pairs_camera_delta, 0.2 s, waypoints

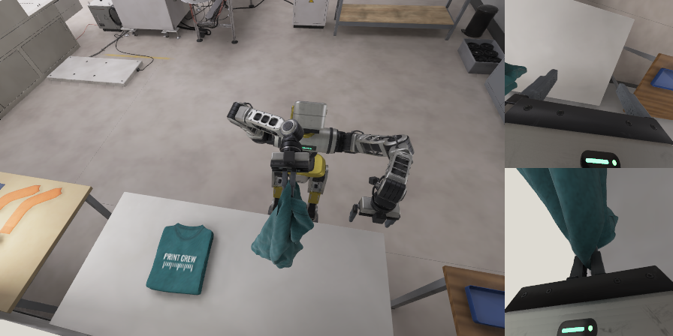R 103 71 737, -12 91 -40, 97 2 -24, 8. L 411 187 900, 6 59 81, 98 13 -17, 110. Base. Camera 1391, -6 -59 -81

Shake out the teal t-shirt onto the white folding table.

R: position x=+1 y=-27 z=-37 rotation rx=-6.0 ry=-3.0 rz=+0.2 grip=-4 | L: position x=+0 y=+0 z=+0 | base forward=+0 left=+0 turn_left=+0.0
